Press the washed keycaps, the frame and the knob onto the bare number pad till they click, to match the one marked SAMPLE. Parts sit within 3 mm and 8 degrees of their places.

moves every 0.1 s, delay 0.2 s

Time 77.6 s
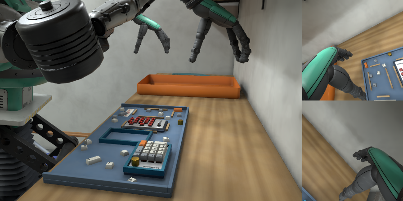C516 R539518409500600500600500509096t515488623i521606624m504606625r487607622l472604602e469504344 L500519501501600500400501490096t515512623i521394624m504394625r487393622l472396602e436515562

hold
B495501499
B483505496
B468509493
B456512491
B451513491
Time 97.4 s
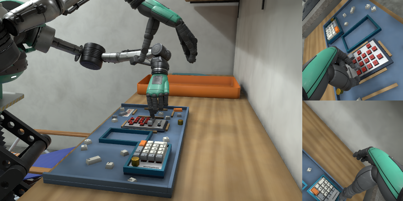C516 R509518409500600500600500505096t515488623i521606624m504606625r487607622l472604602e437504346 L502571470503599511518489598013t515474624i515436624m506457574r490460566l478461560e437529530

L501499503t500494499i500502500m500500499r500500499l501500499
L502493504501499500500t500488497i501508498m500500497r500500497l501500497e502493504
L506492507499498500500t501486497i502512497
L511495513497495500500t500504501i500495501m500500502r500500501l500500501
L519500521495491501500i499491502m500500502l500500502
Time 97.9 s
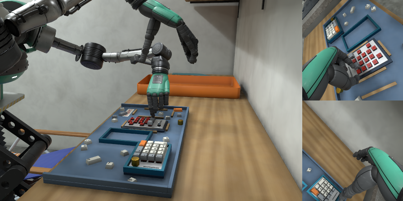C516 R509518409500600500600500505096t515488623i521606624m504606625r487607622l472604602e437505346 L503570472502599512517488598006t515469623i516437624m507456573r490460565l479461558e437528531

L524503526494489501500t499510502m500500502
L525507526494490500500l500500501
L519509521496492500500
L511509512497495500500
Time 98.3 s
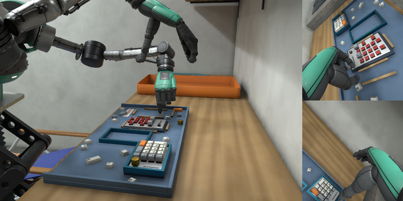C516 R509518409500600500600500505096t515488623i521606624m504606625r487607622l472604602e437504346 L510570479500600505506495600011t515472624i516434625m507457574r490460566l479461559e437526532

L505507505
hold
hold
hold
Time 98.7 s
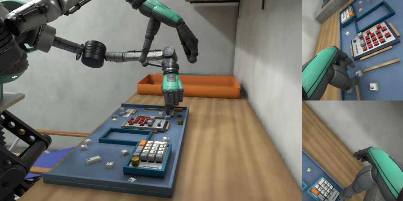C516 R509518409500600500600500505096t515488623i521606624m504606625r487607622l472604602e437504346 L515573485500600500498500600013t515473624i515433625m507457574r490460566l479461560e438526530

L500504501500499499500
L500508501
L499510500
L499509500t500498500i499501500
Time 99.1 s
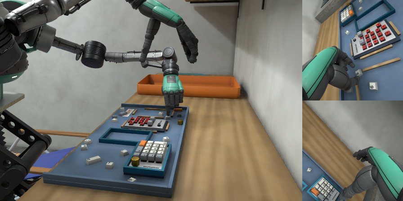C516 R509518409500600500600500505096t515488623i521606624m504606625r487607622l472604602e437504346 L515575486501600500498500600013t515473624i515433625m507457574r490460566l479461560e438527530

L500507500t500496500i499503500
L500504500t500496500
Lt500496500i500504500
Lt500497500i500504500
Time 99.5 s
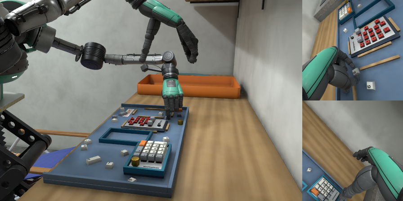C516 R509518409500600500600500505096t515488623i521606624m504606625r487607622l472604602e437504346 L515578486501600500497500600010t515471624i515435625m507457574r490460566l479461560e437528530

Lt500497500
Lt500497500i500504500
Lt500496500i501504500
Lt500499500i500501500
L500499500t501495498i501505498m500500499r500500499l500500499
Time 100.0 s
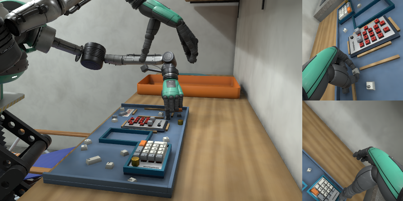C516 R509518409500600500600500505096t515488623i521606624m504606625r487607622l472604602e437504346 L515578486501600500497500600003t515467624i515439625m507457574r490460566l479461560e437528530

L500496500t501489496i501510496m500500497r500500497l501500497
L498491498t501487495i502513495
L492486493500502500500i502512496m500500497r500500497l501499497
L484484486500505500500m500500497r500500497l501499497
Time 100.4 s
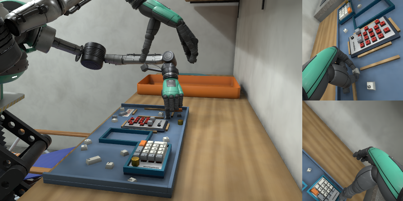C516 R509518409500600500600500505096t515488623i521606624m504606625r487607622l472604602e437504346 L515577485501600500498500600002t515465624i516441625m507456572r490460564l479461558e437528530

L475484477500508500500t501488496m500500497
L469485472500510501500m500500497r500500497l500500498
L467489471500511501500e496503505
L470493473500510501500m500500497r500499497l500500498
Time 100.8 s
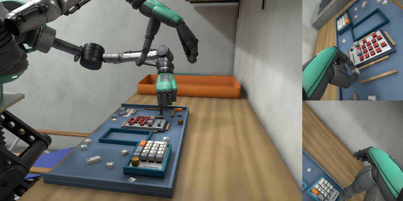C516 R509518409500600500600500505096t515488623i521606624m504606625r487607622l472604602e437504346 L507571478501600501506499600001t515465623i516441625m507456569r490460561l479460554e435529533

L478498481500507501500
L487501488499504501500m500500497l500499498
L494502495
L498501498500501500500m500499498r499499499l500499499
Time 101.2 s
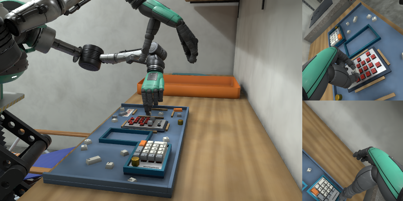C516 R509518409500600500600500505096t515488623i521606624m504606625r487607622l472604602e437504346 L497569468501600501518499598001t515465623i516441625m507456565r490459558l479460552e434531534

hold
L500499500
Lr500499499l500499500
hold
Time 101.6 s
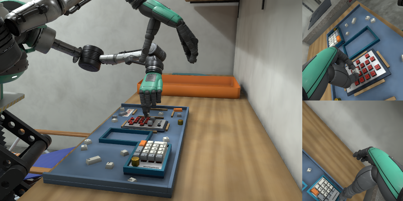C516 R509518409500600500600500505096t515488623i521606624m504606625r487607622l472604602e437504346 L496569467501600501520499598002t515465623i516441625m507455563r490458557l478459551e434531534

L500501500500499500500
L500504501500498500500
L500507501500498500500
L500508500
L500507500t501494498i501506498
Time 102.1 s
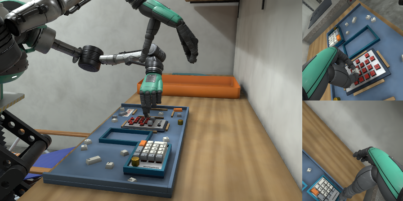C516 R509518409500600500600500505096t515488623i521606624m504606625r487607622l472604602e437504346 L496570468501600501518499598002t515465623i516441625m507455563r490458556l478458551e433532534

L500504500t501500500i500501500
Lt500501500i500499500
Lt500501500i500498500
Lt500502500i500498500
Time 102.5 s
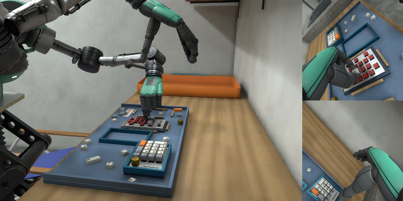C516 R509518409500600500600500505096t515488623i521606624m504606625r487607622l472604602e437504346 L496573467501600501518499598003t515466624i516440625m507455563r490458556l478458551e433533534

Lt500503500i500497500
Lt500506500i500495500m500502503r500500503l501502502
Lt499508500i499495500m500503504r500501504l500501503
Lt499508501i499495501m499501507r500503504l501502505
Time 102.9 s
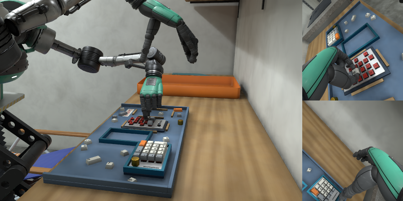C516 R509518409500600500600500505096t515488623i521606624m504606625r487607622l472604602e437504346 L496573467501600501518499598006t515468623i516437625m507455563r490458556l478458551e433533534

Lt500504501i499496501m499500506r500501505l500500504
Lt500500501i499497500r500500504l500500502
L499497500501500500500i500498500r500499503l500500502
L499492499503500499500m500500502r500500502
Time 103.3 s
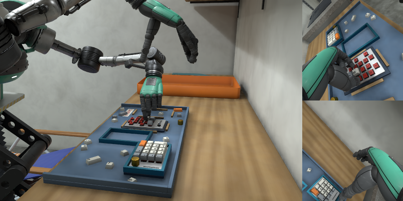C516 R509518409500600500600500505096t515488623i521606624m504606625r487607622l472604602e437504346 L496573468501600501518499598016t515476624i515431626m506457571r490460562l478460556e433533534

L501489502505500499500i500501500m500500502r500500502l500500502
L503491507506500499500i500502500
L504495511506500499500m500499502r500500501l501500501
L503499511505500499500
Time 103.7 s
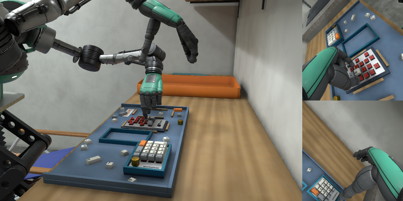C516 R509518409500600500600500505096t515488623i521606624m504606625r487607622l472604602e437504346 L496570468502600506517494598015t515475625i515430626m506458573r490459565l478460558e434531534

L502504508503500499500
L501508503l500501501
L500511500
L499511499i500501500
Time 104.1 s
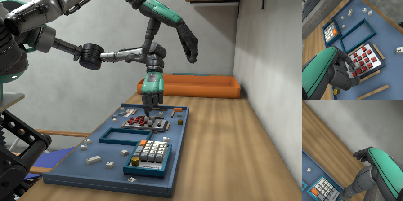C516 R509518409500600500600500505096t515488623i521606624m504606625r487607622l472604602e437504346 L498570473503599512517488598015t515474625i515431626m506457574r490459566l479460559e434529535

L499513501
Li499497501
Li499496501
Li499495502
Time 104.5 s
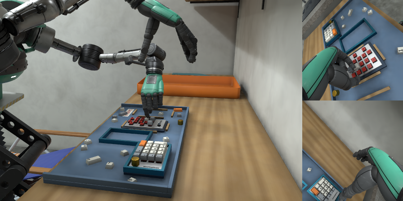C516 R509518409500600500600500505096t515488623i521606624m504606625r487607622l472604602e437504346 L497571471503599510517489598013t515475625i516436624m506457574r490460566l479461560e434530534

Li499494502
R503504499 L500506504t500499500i499496502
R505512496 L501498504
R510520488 L499494504502497501500i500496501
R518526476 L495494506501493500500
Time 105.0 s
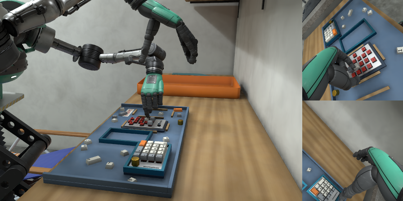C516 R509519408500600500600500505096t515488623i521606624m504606625r487607622l472604602e436505346 L497571472503599511517489598014t515474625i515434626m506457574r490460566l479461560e434530534

R521529469 L488496512499485500500
R519531472 L480498521497476500500i500501500e471504540
R513528480 L474499528497469499500i500502499
R507522490 L471500531496466499500
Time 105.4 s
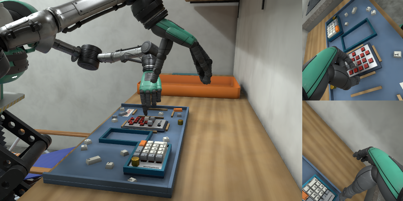C516 R517531398499600500600501506096t515488623i521606624m504606625r487607622l472604602e433508343 L494569476501599511501489599014t515474625i515431626m506457574r490460566l479461560e431531540

R503514496 L470502532496464499500
R501506499 L469504531496464499500
L471505528496467499500
R499500500 L475506524497471499500
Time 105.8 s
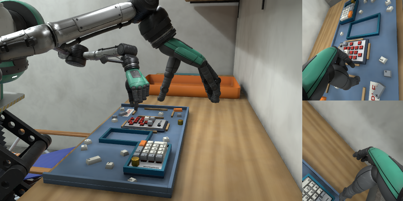C516 R520539395500600500600500506096t515488623i521606624m504606625r487607622l472604602e431511342 L482570489499600505452495587013t515474625i515433625m506457574r490460566l479461560e411530560

L481507517498478499500
L488508511499486499500
L494506506500493500500
L498503502
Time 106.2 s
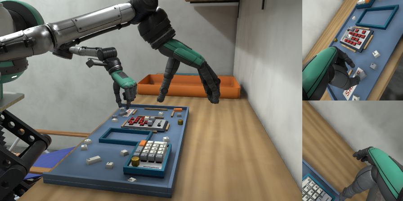C516 R520539394500600500600500506096t515488623i521606624m504606625r487607622l472604602e431511341 L472573498501600501422500563013t515474625i515433625m506457574r490460566l479461560e393523571

L500501500500500500500
hold
hold
hold
